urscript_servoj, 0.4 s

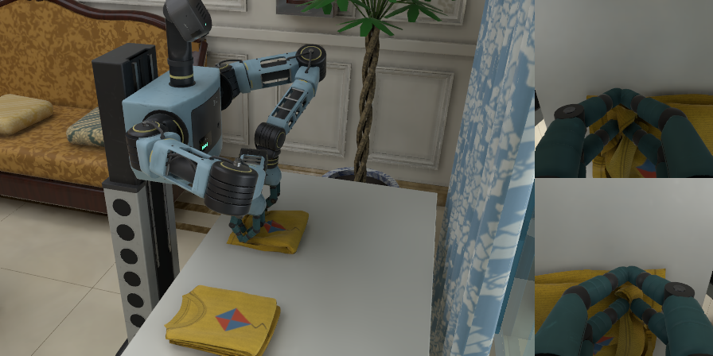R joints 93 34 -112 138 -98 73 104, 247 -79 801, -9 0 -100, -100 2 9, 0, tips 19 -1 131, 19 8 132, -19 14 130, -19 -2 130. L joints 104 31 -121 138 -95 64 104, 246 84 801, -8 0 -100, 100 -1 -8, 0, tips 18 2 131, 19 -7 132, -19 -11 131, -19 5 131. Torso joints 618. Base. Camera 637 -1226 1623, -25 85 -47, 96 28 0
servoj([1.6258, 0.5940, -1.9566, 2.3999, -1.7179, 1.2796, 1.8199]) # right
rq_move(255) # right
set_thumb([0.019, -0.001, 0.131]) # right
set_index([0.019, 0.008, 0.132]) # right
set_middle([-0.019, 0.014, 0.130]) # right
set_ring([-0.019, -0.002, 0.130]) # right
servoj([1.8169, 0.5342, -2.1135, 2.4169, -1.6568, 1.1152, 1.8109]) # left
rq_move(255) # left
set_thumb([0.018, 0.002, 0.131]) # left
set_index([0.019, -0.007, 0.132]) # left
set_middle([-0.019, -0.011, 0.131]) # left
set_ring([-0.019, 0.005, 0.131]) # left
set_torso([0.618])
set_base([0.000, 0.000, 0.0000])

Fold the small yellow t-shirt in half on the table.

servoj([1.6132, 0.5903, -1.9710, 2.3932, -1.7417, 1.2720, 1.8227]) # right
set_thumb([0.019, 0.028, 0.109]) # right
set_index([0.019, -0.036, 0.094]) # right
set_middle([-0.019, -0.026, 0.101]) # right
set_ring([-0.019, 0.036, 0.096]) # right
servoj([1.8007, 0.5250, -2.1286, 2.4083, -1.6843, 1.1056, 1.8203]) # left
set_thumb([0.018, -0.028, 0.109]) # left
set_index([0.019, 0.036, 0.094]) # left
set_middle([-0.019, 0.031, 0.098]) # left
set_ring([-0.019, -0.036, 0.095]) # left
set_base([0.000, 0.000, -0.0001])
